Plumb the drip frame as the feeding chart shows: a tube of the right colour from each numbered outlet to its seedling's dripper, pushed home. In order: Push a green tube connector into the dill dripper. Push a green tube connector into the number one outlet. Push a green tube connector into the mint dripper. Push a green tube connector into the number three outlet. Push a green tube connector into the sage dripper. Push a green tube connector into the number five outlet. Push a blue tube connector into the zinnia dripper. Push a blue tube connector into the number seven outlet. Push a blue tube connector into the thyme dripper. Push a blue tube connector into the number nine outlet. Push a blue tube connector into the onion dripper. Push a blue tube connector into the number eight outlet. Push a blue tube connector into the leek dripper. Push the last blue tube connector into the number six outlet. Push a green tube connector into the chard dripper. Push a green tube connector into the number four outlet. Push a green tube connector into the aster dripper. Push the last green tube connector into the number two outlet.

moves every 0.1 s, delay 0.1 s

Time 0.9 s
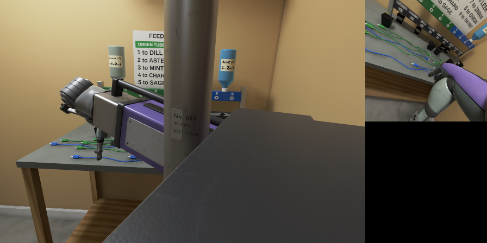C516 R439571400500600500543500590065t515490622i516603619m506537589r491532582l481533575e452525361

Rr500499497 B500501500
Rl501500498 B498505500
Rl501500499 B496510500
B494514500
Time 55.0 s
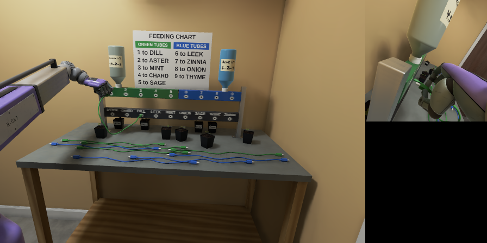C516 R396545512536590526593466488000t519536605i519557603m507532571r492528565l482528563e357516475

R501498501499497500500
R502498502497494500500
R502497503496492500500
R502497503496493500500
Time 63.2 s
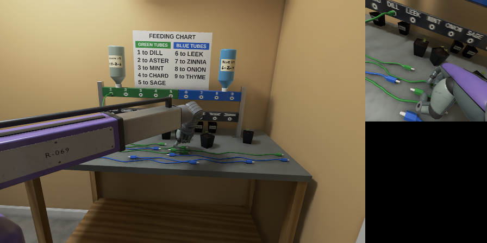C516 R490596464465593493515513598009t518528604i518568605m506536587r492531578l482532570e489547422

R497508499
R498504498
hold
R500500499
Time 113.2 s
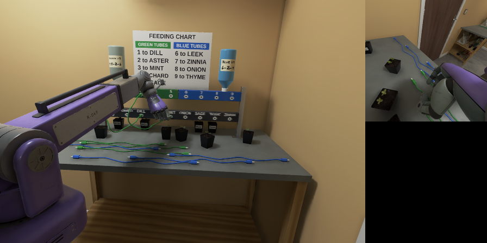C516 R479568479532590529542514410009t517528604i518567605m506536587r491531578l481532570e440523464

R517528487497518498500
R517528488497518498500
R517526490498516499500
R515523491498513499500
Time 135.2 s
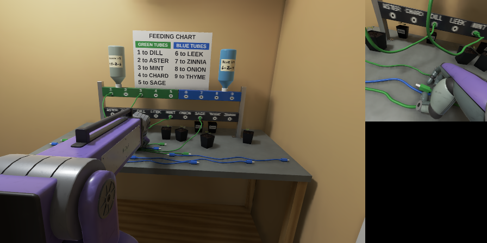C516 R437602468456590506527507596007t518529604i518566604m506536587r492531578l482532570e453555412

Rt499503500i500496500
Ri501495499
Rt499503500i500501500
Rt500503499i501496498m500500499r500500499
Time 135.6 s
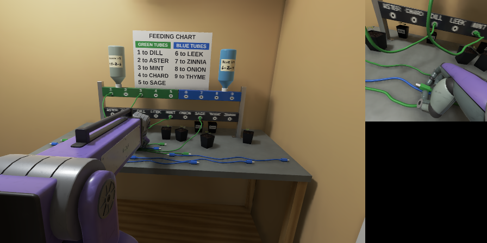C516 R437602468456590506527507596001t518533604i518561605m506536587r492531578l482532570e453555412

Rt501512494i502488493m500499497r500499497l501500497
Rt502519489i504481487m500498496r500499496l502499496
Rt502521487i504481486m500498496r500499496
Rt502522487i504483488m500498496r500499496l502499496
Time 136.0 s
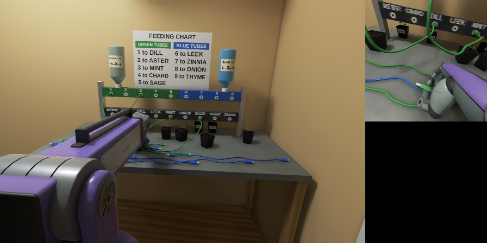C516 R437602467456590506527507596000t518534604i519557602m506535584r492530576l482532568e453555412

Ri503484490m500498496r500499496l501499496
Rt502522486m500499496r500499496l501499496
Rt502522485m500499496r500499496l501499496
Ri503483488m500499496r500499496l501500497
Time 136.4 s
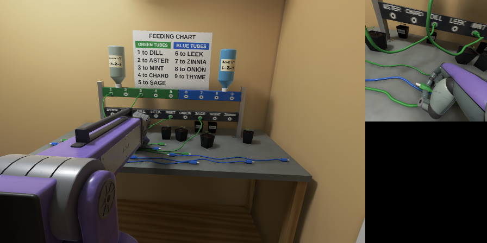C516 R437602467456590506527507596000t518535605i520556602m507533580r492529572l484530563e453555412

Rt502522484m500499496r500499496l500500497
Rm500499496r500499496l501500503
hold
hold
Rl501500503
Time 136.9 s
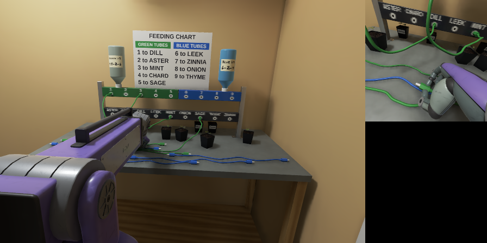C516 R437602467456590506527507596000t518535605i520557602m507531573r492528569l484529561e453555412

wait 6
R501493497498500500500
R503483494496500500500
R508470491495502501500
R513461490495506501500
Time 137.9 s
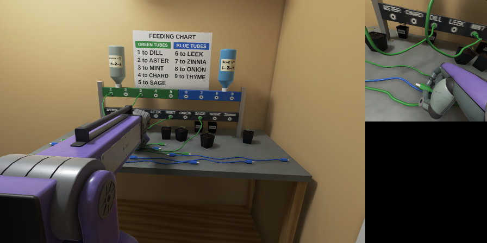C516 R438597466456590503527511596000t517535606i520557602m507531573r492528569l484529561e454548411

R518455491495510501500
R523451492496513500500
R527449495497516500500
R528451497498517499500
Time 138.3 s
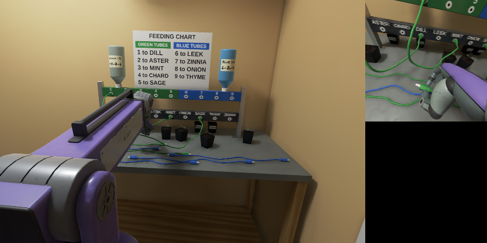C516 R445580463456590503540516590000t517535606i520557602m507531573r492528569l484529561e456536410

R529452500499518499500
R530454502500519498500
R531455505500519497500
R532455509501519496500
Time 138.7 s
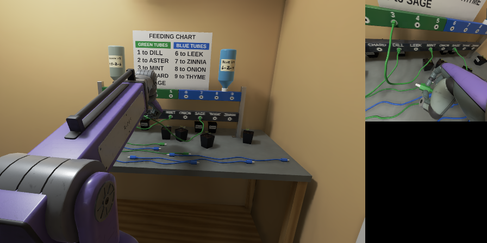C516 R457560464459590513562517577000t517535606i520557602m507531573r492528569l484529561e459519409

R531460515501519495500
R530465520501519493500
R526474525502518492500
R520483528502518493500
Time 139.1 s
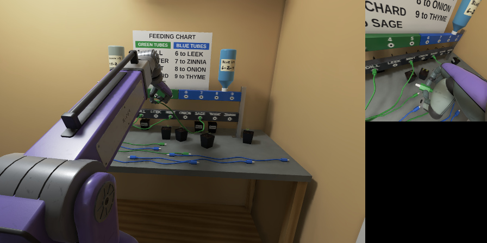C516 R470544470471593524582511557000t516535606i520557602m507531573r492528569l484529561e461505417

R515492529501519494500
R511497528501519495500
R509500527501519496500
R508503528501520496500
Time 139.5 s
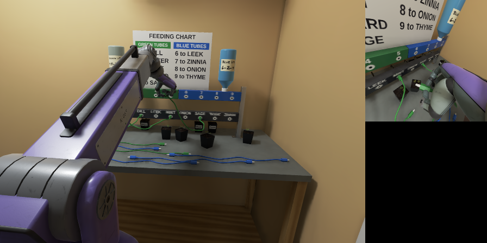C516 R477539484488594532595503530000t516535606i520557602m507531573r492528569l484529561e455502436

R507506533501519497500
R506508537501518498500
R506510537501515499500
R505510533501510500500
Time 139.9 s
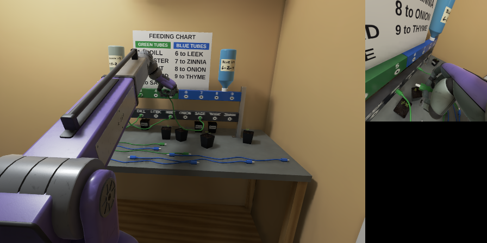C516 R479542497499594534600499506000t516535606i520557602m507531573r492528569l484529561e452504451

R504507523
R503505515500502501500
R502502506
R501499501501500500500
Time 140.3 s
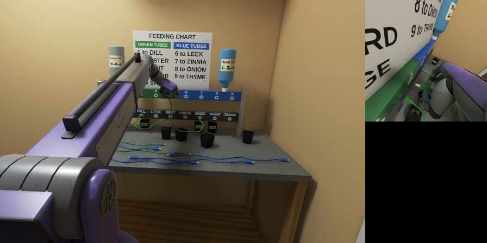C516 R481546509502594534600500496000t516535606i520557602m507531573r492528569l484529561e452507465

hold
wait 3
R500499498
hold
hold
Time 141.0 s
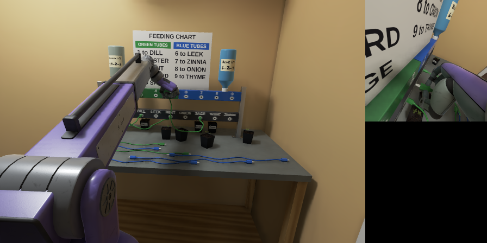C516 R481546509502594535600500496000t516535606i520557602m507531573r492528569l484529561e452507465

hold
R500498499500501500500
R501497501502502500500
R501497503503504500500
R501497504503505500500
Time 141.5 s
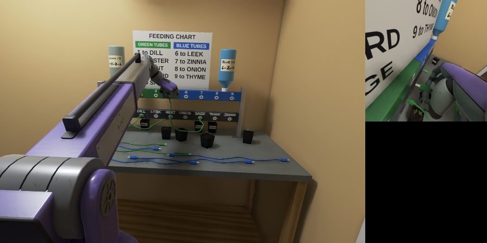C516 R481546510502593537600500494000t516535606i520557602m507531573r492528569l484529561e451507465

R501498504502503500500
R501498503
R501498502
R501498502
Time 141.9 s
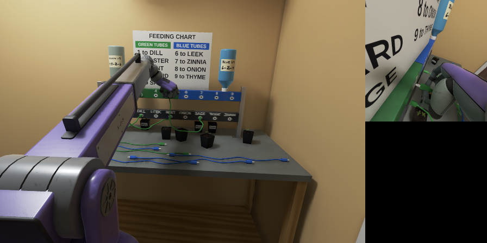C516 R481545512504592538599500490000t516535606i520557602m507531573r492528569l484529561e451507468

R501499503
R501499503
R500499502
R500499501
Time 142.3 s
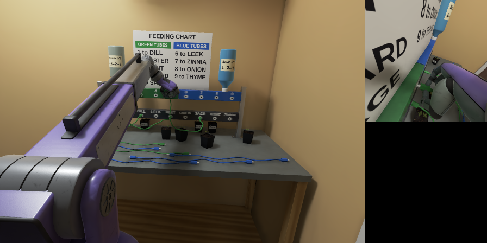C516 R481545513504592538599500490000t516536606i520557602m507531573r492528569l484529561e451507469

hold
hold
R500499501
R498500501
R498500503
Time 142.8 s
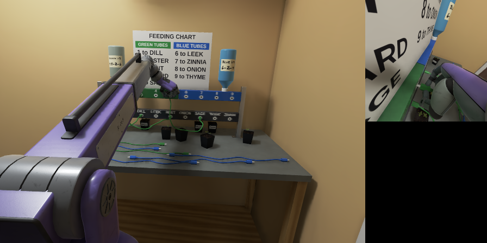C516 R481545514504592539599500490000t516536606i520557602m507531573r492528569l484529561e451507469

R498500505
R498500506
R498500507
R499501509
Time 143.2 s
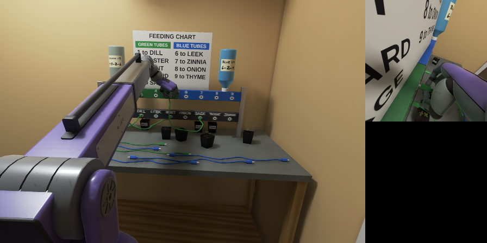C516 R481545514504592539599500489000t515536605i520557602m507531573r492528569l484529561e450507471

R498501510
R498502510
hold
hold
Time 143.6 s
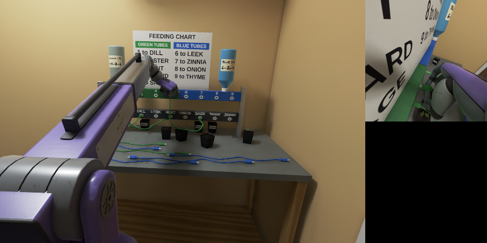C516 R481545515504592539599500489000t513537605i520558602m507531573r492528569l484529561e450507472

hold
R497501509
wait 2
R496501509
R496501510
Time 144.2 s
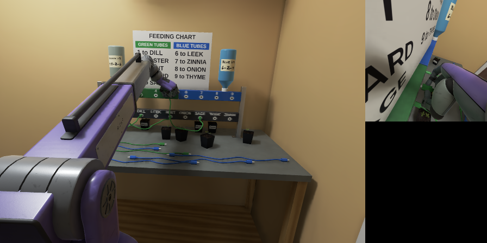C516 R481545516504592539599500489000t513537604i519558603m507531573r492528569l484529561e450507472

hold
hold
R499500503t506515490i502485491r500500498l500500502
R500499498500500500500t502505497i501495497r500500499l500500501
R500498498t500499500i499500500r499500500l501500500
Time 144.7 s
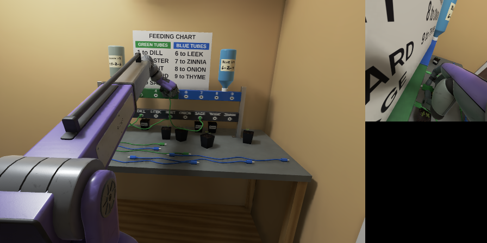C516 R481545516504592539599500489000t512537604i520559603m507531573r492528569l484529561e450507472

Ri499501500r499500500l501500500
R500500497499499500500t500499499r500500499
R501501494499499500500t500499499i501500500r500500499
R502501495499499500500t500498499i500501500
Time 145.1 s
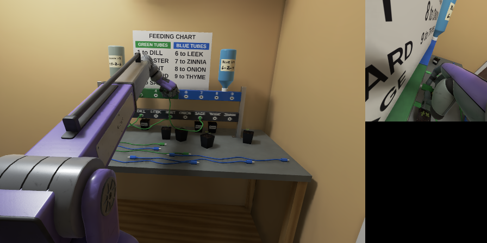C516 R480545515504592539599501489000t512536605i519561604m507531573r492528570l484529561e450506471

hold
hold
hold
Ri500499500
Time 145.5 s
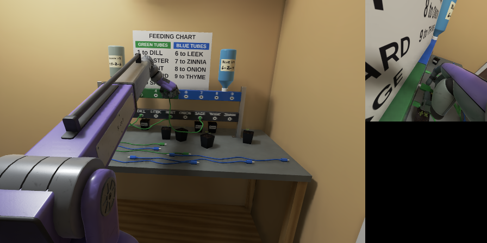C516 R481546514504592538599500490000t512534604i519562604m507531573r492528570l484529561e451507470

Rt499500500
hold
Rt505500500i499500501m500504511r499503508l499502507
Rt506504500i500497500m500505514l498503510
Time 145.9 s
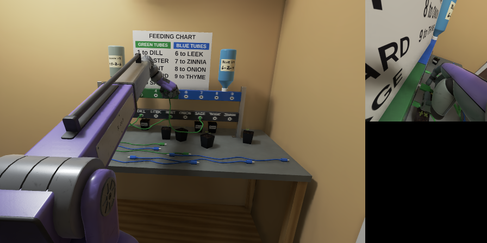C516 R481546514504592538599500490000t512534604i519561604m507531573r492528570l484529561e451507470

Rt505505500i500496500r499503507
Rt502500499i501496499
Rt502506496i501495497m499500500r500500499l501501500
Rt503514491i503488491m500498496r500499496l502500497
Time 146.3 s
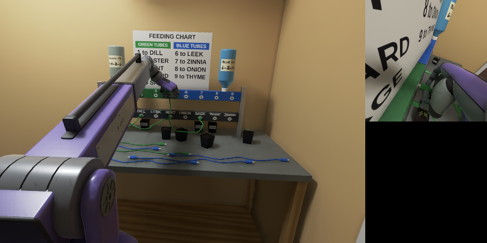C516 R481546514504592538599500490000t516535605i519560605m507536587r491531578l481532570e451507470

Rt503521487i504482487l502499496
Rm500498496r500499496l502499496
Rt503521486i504482487m500498496r500499496l502499496
Ri504483488m500498496r500499496l501499496
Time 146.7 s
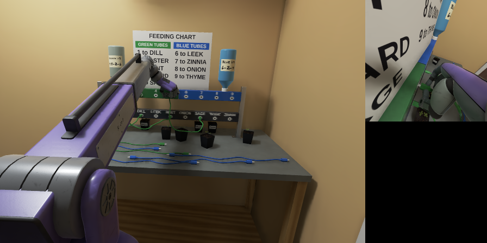C516 R481546514504592538599500490000t517536604i519558603m507534583r492530575l483531566e451507470

Rm500499496r500499496l501499496
Rm500499496r500499496l501500496
R499499499m500499496r500499496
R498499501m500499496r500499496l501500498
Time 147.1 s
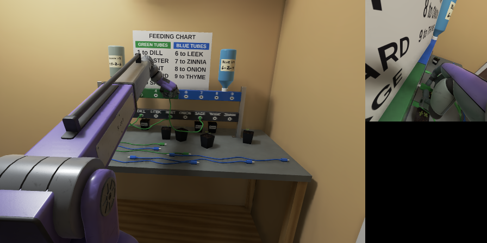C516 R481546514504592539599500490000t517536604i519558603m507533578r492529571l484530561e451507470

R498499502m500499496r500499496l500500498
R498499504
R499499505i504482487m500500497r500500496l500501499
R499500506
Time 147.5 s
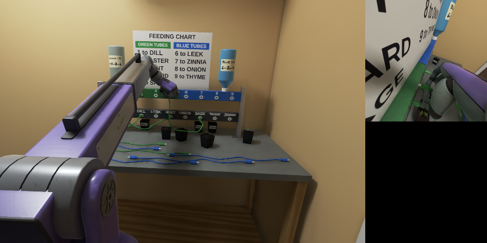C516 R480545514504592539599500489000t516537604i519559603m507531574r492528567l483530558e450507470

R499500507
R499500508m500501498r500501498l500501500
hold
R498501506
